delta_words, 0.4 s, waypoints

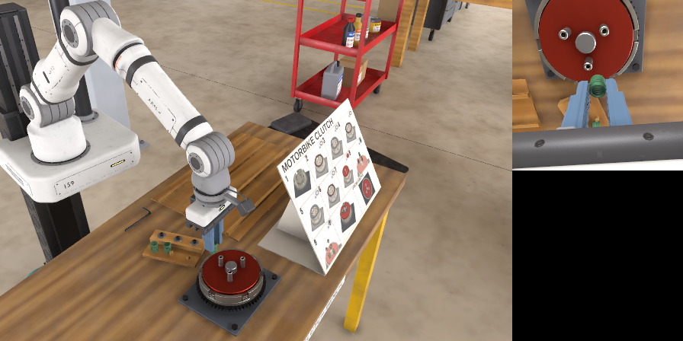R -74 658 672, -1 100 1, -54 1 -84, 17. Base. Camera 803, 2 57 82, 100 -3 0

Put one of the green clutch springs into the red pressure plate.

R right 38 down 16 near 38 tipaway 0 close 5 B500500500
